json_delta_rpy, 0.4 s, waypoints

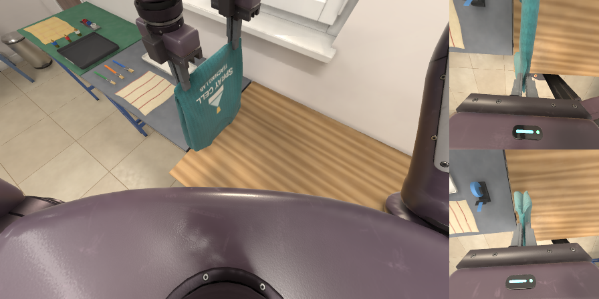R 582 -2 411, 0 0 -100, -58 -82 0, 5. L 414 115 411, 0 0 -100, -58 -82 0, 7. Base. Camera 118 4 665, 44 2 -90, 4 -100 0

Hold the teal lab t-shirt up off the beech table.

{"right": {"position": {"x": -11.9, "y": -2.2, "z": -66.3}, "rotation": {"roll": 0.3, "pitch": 0.2, "yaw": 1.6}, "grip": 0.00}, "left": {"position": {"x": -14.3, "y": -5.5, "z": -66.5}, "rotation": {"roll": 0.4, "pitch": 0.2, "yaw": 1.4}, "grip": 0.05}, "base": {"forward": 0.0, "left": 0.1, "turn_left": 0.0}}
